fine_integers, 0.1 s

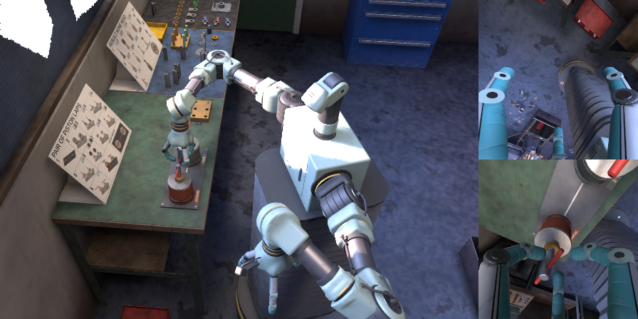R 440 -279 168, 8 19 -98, -93 37 0, 41, tips 0 -29 134, 25 15 134, -25 15 133. L 305 368 385, 0 0 -100, 72 -70 0, 142, tips 0 82 147, 71 -41 147, -71 -41 147. Base. Camera 533 850 1390, -19 -65 -73, -97 25 2
43951,-27865,16790,-16612,24533,1697,4125,0,-2867,13355,2456,1457,13353,-2467,1458,13331,30496,36784,38481,-28941,-12206,3,14210,0,8200,14658,7108,-4104,14653,-7108,-4104,14653,0,0,0

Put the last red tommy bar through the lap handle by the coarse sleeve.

41931,-27579,20060,-16615,24524,1687,5879,0,-3612,13836,3326,1868,13970,-3240,1869,13948,30481,36812,38479,-28933,-12204,-4,14210,0,8202,14656,7110,-4105,14652,-7109,-4104,14653,-1,-10,-2
